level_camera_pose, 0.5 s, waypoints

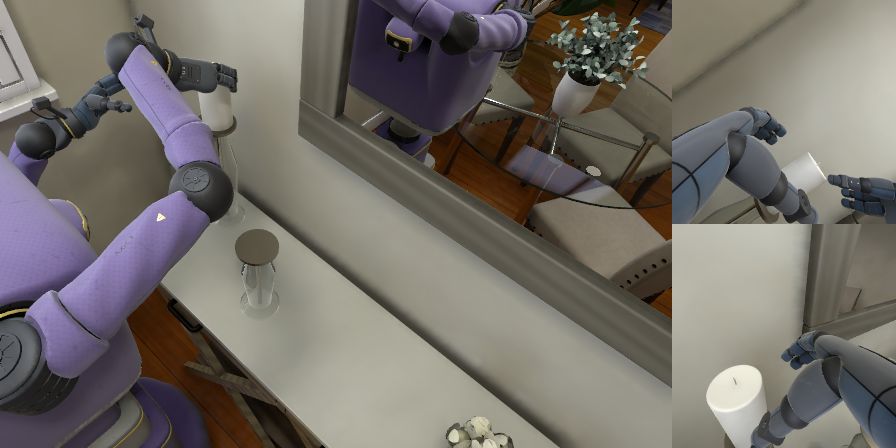R -205 569 827, 0 77 63, 100 -1 2, 83, tips 17 -9 105, 26 90 107, 7 90 107. L -370 607 819, 98 -17 12, 12 0 -99, 83, tips 17 11 104, 26 -92 107, 7 -92 107. Camera 1077, 8 77 63, 99 -10 0
R449642457500577563600499502083t500500500i500500500m500500500 L407652455598483512512500401083t500500500i500500500m500500500

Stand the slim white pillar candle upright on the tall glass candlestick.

R458637444499578563600500502083t500499500m500501500 L408652455598483512512500401083
